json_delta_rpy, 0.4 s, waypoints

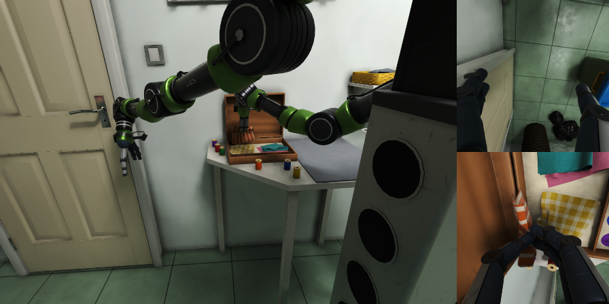R 711 186 891, 33 0 -94, -94 1 -33, 0, tips 0 -6 145, 12 5 147, -12 5 148. L 530 683 818, 0 0 -100, -100 0 0, 126, tips 0 75 145, 12 -74 147, -12 -74 147. Base. Camera -313 316 1200, 92 -5 -39, -7 -100 -4

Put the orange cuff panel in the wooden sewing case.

{"right": {"position": {"x": -21.9, "y": -0.3, "z": -32.9}, "rotation": {"roll": 0.5, "pitch": -6.9, "yaw": -0.1}, "thumb": {"thumb_x": 0.0, "thumb_y": 29.9, "thumb_z": -19.5}, "index": {"index_x": 0.0, "index_y": -26.2, "index_z": -14.7}, "middle": {"middle_x": 0.0, "middle_y": -25.0, "middle_z": -13.9}}, "left": {"position": {"x": -0.1, "y": -0.1, "z": 0.1}}, "base": {"forward": 0.0, "left": -0.1, "turn_left": 0.0}}
